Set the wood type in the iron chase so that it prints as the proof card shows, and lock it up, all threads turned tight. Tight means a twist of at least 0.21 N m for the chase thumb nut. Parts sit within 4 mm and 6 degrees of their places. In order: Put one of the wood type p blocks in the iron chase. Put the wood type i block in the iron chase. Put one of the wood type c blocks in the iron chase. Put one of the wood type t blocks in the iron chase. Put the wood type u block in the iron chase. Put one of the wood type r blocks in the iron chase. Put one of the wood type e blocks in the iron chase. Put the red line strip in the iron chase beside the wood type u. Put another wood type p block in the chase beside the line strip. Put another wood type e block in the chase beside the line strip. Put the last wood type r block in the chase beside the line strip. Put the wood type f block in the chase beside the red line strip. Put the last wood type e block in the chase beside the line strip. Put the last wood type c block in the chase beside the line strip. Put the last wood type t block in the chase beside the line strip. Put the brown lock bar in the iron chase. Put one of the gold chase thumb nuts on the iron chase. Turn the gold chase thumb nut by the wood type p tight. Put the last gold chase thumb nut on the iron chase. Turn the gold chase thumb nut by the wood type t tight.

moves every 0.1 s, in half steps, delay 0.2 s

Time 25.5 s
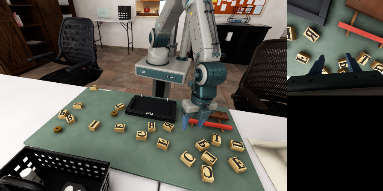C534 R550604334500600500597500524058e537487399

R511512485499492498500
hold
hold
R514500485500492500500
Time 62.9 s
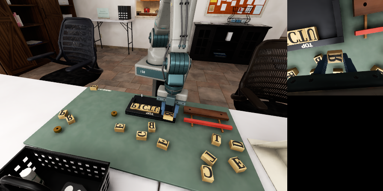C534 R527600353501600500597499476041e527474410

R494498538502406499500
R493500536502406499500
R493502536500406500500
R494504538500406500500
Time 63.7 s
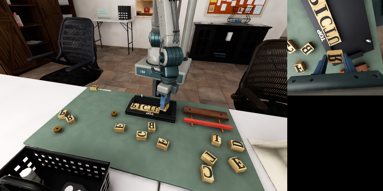C534 R524600369500600500539500592041e511469417

hold
R500500500500498500500
hold
hold
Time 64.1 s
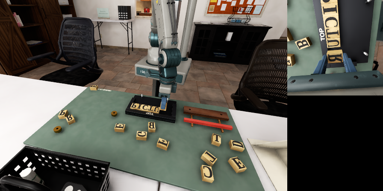C534 R524602371500600499524500597041e510469417

R500510500
R498522501
R498532501
R498534501
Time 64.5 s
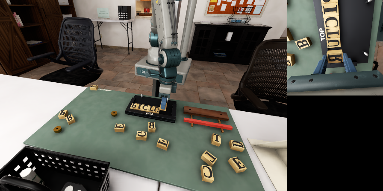C534 R524603371500600500524500597041e510470415

R499528498
R497522495
R495514496
R496510498
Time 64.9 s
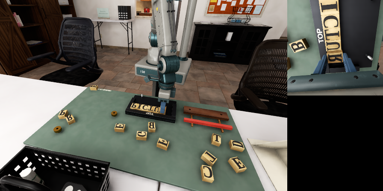C534 R524610371500600500524500597041e511474411

R499504498
hold
hold
R501500497500500500510
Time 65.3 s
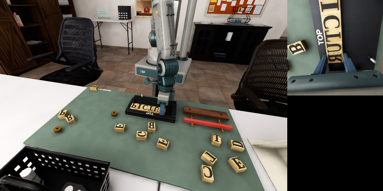C534 R523612371500600500524500597041e511475410

R501500497500500500507
R500500500
hold
R499492503
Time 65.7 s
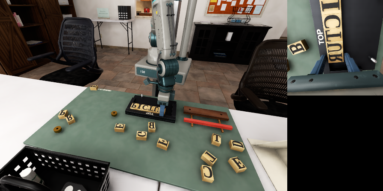C534 R523612370500600500524500597048e510475410

R499480503
R492460498500506500500
R476444490500520500500
R450446476500540500510
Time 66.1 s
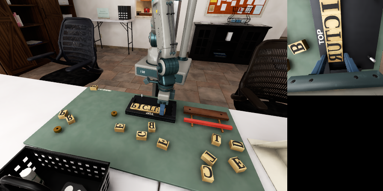C534 R523609371500600500524500597048e510473413

R424466463500562500500
R403488455500578500500
R398498451500584500500e479520480
R397504452500584500500e479526473
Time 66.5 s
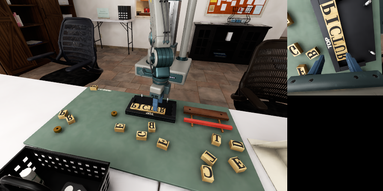C534 R514600366500600500549500587058e507470417

R398508451500582500500
R397514452500582500500
R398516454500582500500
R411522459498572501500
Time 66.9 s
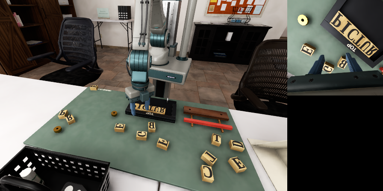C534 R490601354501600500592499538058e500477410

R435528469498552501500
R463524482498530501500
R484512491500514500500
hold
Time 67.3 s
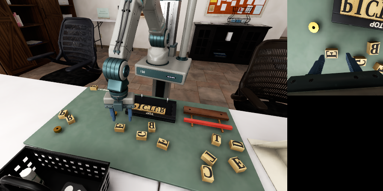C534 R474606347501600500600499494058e496485404

hold
R501500502
R501512502
R500530500
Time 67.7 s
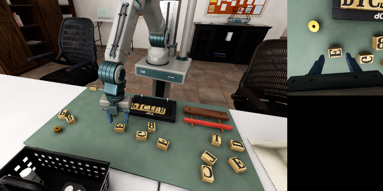C534 R473607346501600500599499490058e496486404

R500540500
R500532500
R500518500
R500508500
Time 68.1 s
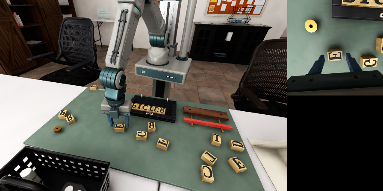C534 R473613346501600500600499490058e495489401

R500504500500500500460
R500500500500500500460
R500500500500500500460
R500500500500500500490
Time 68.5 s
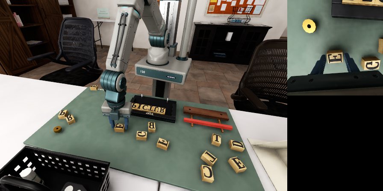C534 R473614346501600500600499490041e494490401

R498494501500500500490
R498482501500500500490
R511456505500508500500
R528422510500522500500
R558418521500548500500
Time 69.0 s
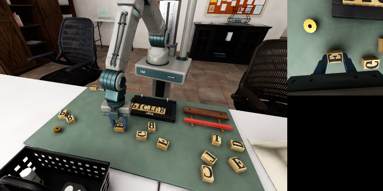C534 R473613346501600500600499490041e495489401

R590446535500576500500
R613478544501594502500
R618490545501598502500
R618494545500600500500
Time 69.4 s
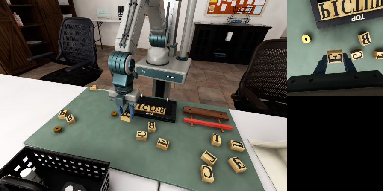C534 R487599352501600499587499451041e511475409

R617500546501600497500
R617504546502600499500
R618508545500600500500
R603514541500588500500
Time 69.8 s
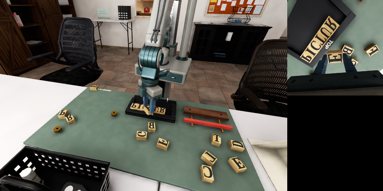C534 R511598362501600500535500406041e530470414

R575522531500566500500
R541522518500540500500
R518514505
hold
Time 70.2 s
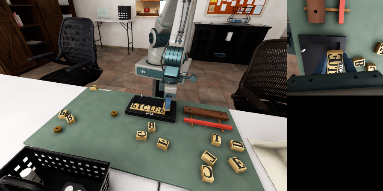C534 R530602369500600500480500402041e544471417

hold
R498498501
R500502500
R500510500
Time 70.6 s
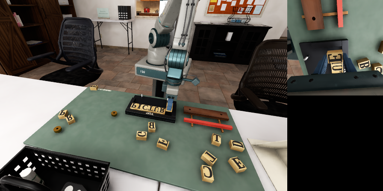C534 R531603370500600500477500403041e544471417

R500518500
R500520500
R500522500
R500522500
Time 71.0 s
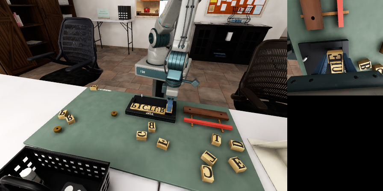C534 R531605370500600500477500403041e544472415

R499522498
R498522497
R499518496
R501512497
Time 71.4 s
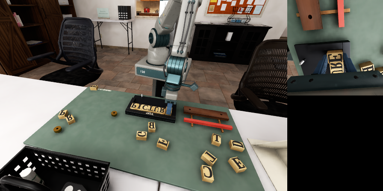C534 R531610369500600500477500403041e544475412

hold
R499502498
hold
hold
R499502498500502500510
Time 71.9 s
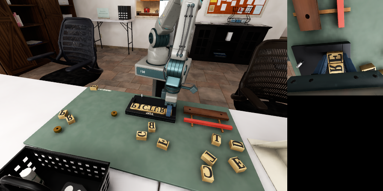C534 R531612369500600500477500403041e543476410

R499502498500502500507
R500502500500500500500
hold
R501494502
R499480503
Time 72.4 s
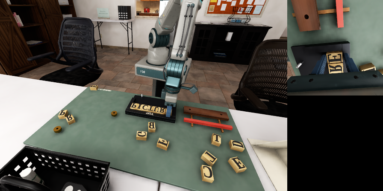C534 R531612369500600500476500403048e543476410

R511460498
R529440490
R563442476500500500484
R596464463
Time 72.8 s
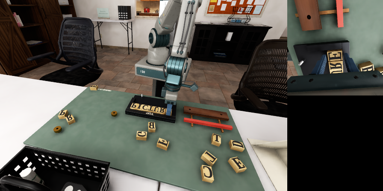C534 R531608369500600500476500403048e544474413

R618490456
R627502452
R627508452
R625514453
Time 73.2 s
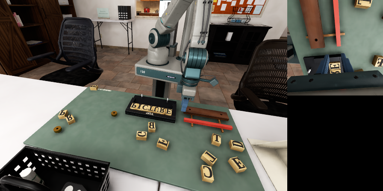C534 R549600362500600500476500403032e554474418

R610524459
R582530471
R546526483
R519514492
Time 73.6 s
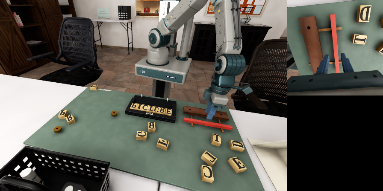C534 R574603353500600501476501403032e568483416

hold
hold
hold
hold
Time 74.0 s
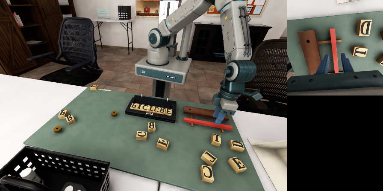C534 R580606351500600501476501403032e571487414

hold
R498500501
hold
R497500499
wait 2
R502524503
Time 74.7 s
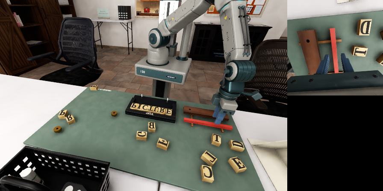C534 R580606351500600500476500403032e571487414

R504544502
R504544502
R502526499
R500512500
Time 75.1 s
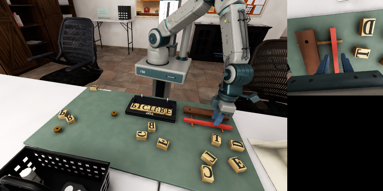C534 R580611351500600501476501403032e572490413

hold
R500502500
R501500502500500500468
hold
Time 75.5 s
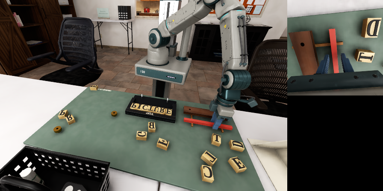C534 R580615351500600500476501403032e573492411

hold
hold
R497498499
R498488501
R497472502
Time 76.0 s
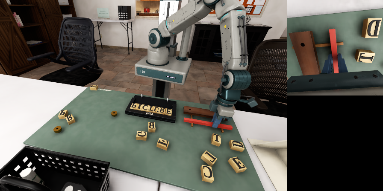C534 R580615351500600501476501403013e573492411

R484444509
R464426518
R434442535
R410472549
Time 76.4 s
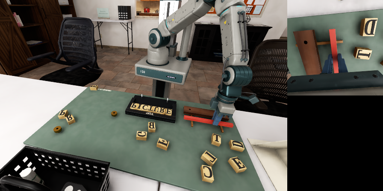C534 R578607352500600500476500403013e570485415

R396494554
R396498554
R398500556
R398502556
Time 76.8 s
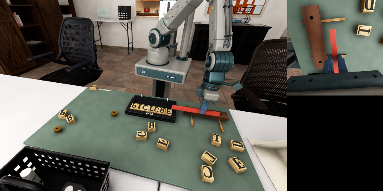C534 R560601362501600500476500403013e559475419

R398504556
R398506556
R398508556
R401510553
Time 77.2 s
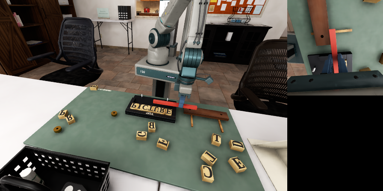C534 R539602373501600500476500403013e546469420

R422512541
R449514528
R476510514
R492504506
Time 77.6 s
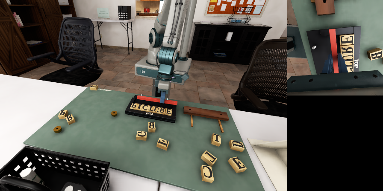C534 R522604382501600500476500403013e536467420

hold
hold
R499516498
R499530498
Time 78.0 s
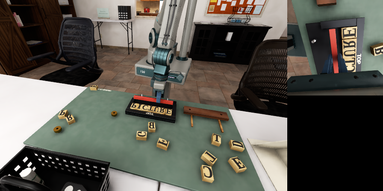C534 R519605383500600500476500403013e534467419

R499534498
R500526500
R501522502
R500520500
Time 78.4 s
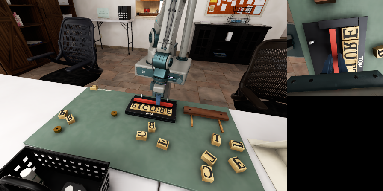C534 R519610383500600500476500403013e533470415

R500514500
R500506500
hold
hold
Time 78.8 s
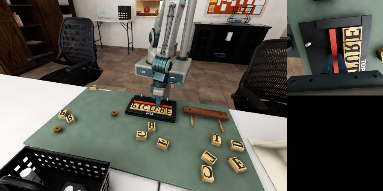C534 R519614383500600500476500403013e531473411

R498500501500500500510
R498500501500500500507
R500500500
hold
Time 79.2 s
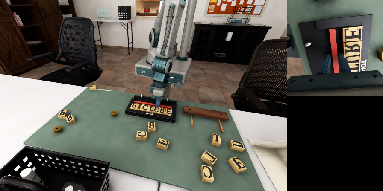C534 R519614383500600500476500403020e531473411

R500494500
R500482500
R498474504
R496474508
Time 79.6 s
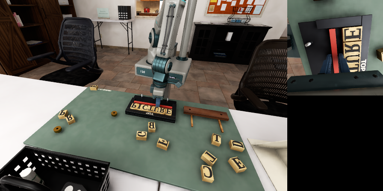C534 R519613383500600500476500403020e531473411

R489480520
R484492545
R482504551
R480514538
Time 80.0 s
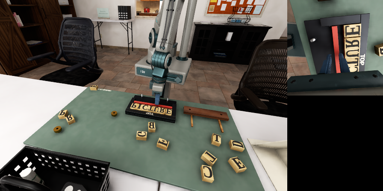C534 R517609388500600500476500403020e531468417

R484522516
R489526505
R495524496
R494514485
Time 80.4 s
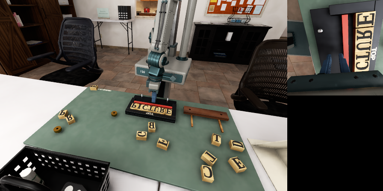C534 R514613393500600500476500403020e525469415

R494506477
R494500477
R496500483
R498500489
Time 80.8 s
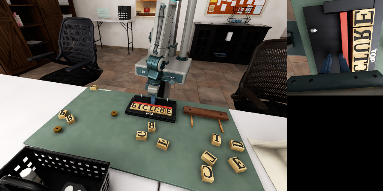C534 R513614389500600500476500403020e525472412

hold
hold
R499486503
R502470506
R502450506
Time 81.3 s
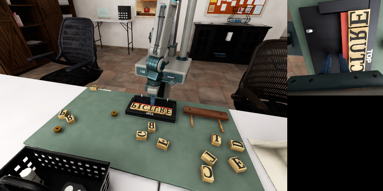C534 R512614388500600500476500403020e525472412

R497442502
R479450497500498500500
R457470493500496500538
R419484485502492499500e468502495
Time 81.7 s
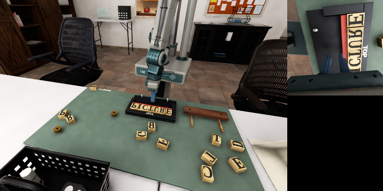C534 R512604388500600500476500403020e529465421

R392490480502488499500
R376494478500486500500
R372496479498486501500
R374496479500488500500
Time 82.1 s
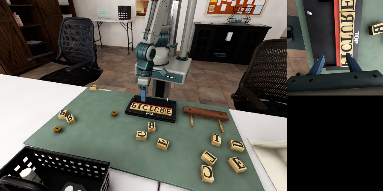C534 R498601386501600500481501402058e523466420

R374498479501488502500
R374500479501488502500
R373500478500488500500
R373502478500488500500
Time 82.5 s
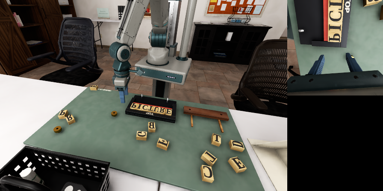C534 R472600381501600500491500400058e508470416

R374504479498486501500
R376508478498486501500
R376508478498488501500
R375510477500488500500
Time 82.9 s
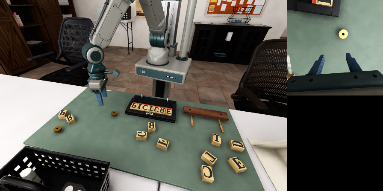C534 R446601376501600501500501400058e494478412

R373510478500488500500
R374514479498488501500
R380516480498488501500
R407518484498490501500
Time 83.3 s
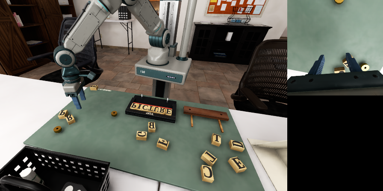C534 R417603371501600500510500400058e474495409

R436520488499494503500
R468514493499496503500
hold
hold
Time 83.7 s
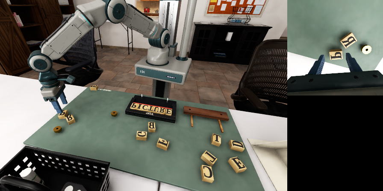C534 R400606368501600500515500401058e465505409

hold
hold
R500518500500502500500
R499536498
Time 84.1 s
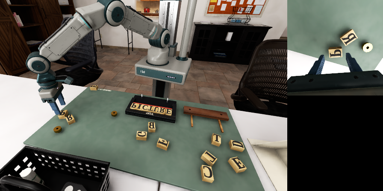C534 R399607367500600500516500401058e464507409

R499538498
R500526500
R500512500
R500506500500502500460
